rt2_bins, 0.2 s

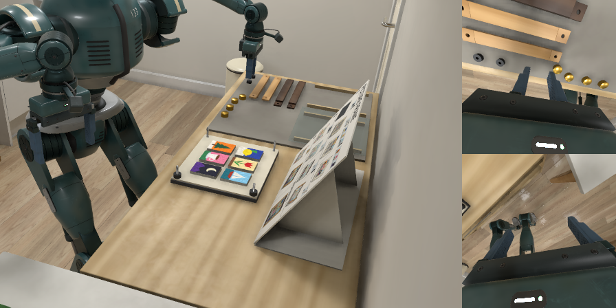R 327 -302 975, 0 -1 -100, 0 -100 1, 110. L 174 529 886, 0 0 -100, 41 -91 0, 36. Base. Camera 1136 -782 1504, -53 68 -51, 76 64 7

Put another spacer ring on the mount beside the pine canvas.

0 128 128 128 128 128 128 0 105 158 127 128 128 128 172 128 128 128
